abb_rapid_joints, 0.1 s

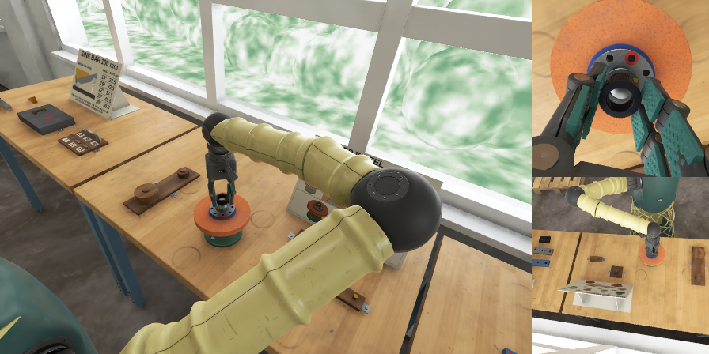R joints 132 43 58 116 -63 -76 -153, 635 -151 166, 0 1 -100, -56 83 1, 37. Torso joints 569. Base. Camera 50 -470 760, 75 24 -61, 34 -94 5
MoveAbsJ [132.0,42.6,57.6,116.2,-63.2,-76.3,-152.7], vmax, fine, tool0;
g_MoveTo 36.9;
Set_torso [569.2];
Set_base [0.0,0.0,0.0];

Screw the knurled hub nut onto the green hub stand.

MoveAbsJ [131.9,42.6,57.4,116.4,-63.5,-75.9,-152.5], vmax, fine, tool0;
g_MoveTo 0.3;
